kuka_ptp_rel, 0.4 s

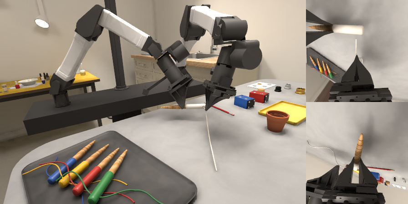R joints 59 40 84 22 105 -4, 368 128 57, 50 34 -80, -79 57 -25, 15. L joints 13 48 60 69 71 -16, 475 157 79, -3 -33 -94, 48 82 -30, 0. Camera 899 -231 312, -86 38 -34, 43 90 -6

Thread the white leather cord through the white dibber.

R: PTP_REL {A1 -0.79, A2 0.00, A3 0.05, A4 -0.20, A5 -0.02, A6 -0.38}
R: GRIP(10.0)
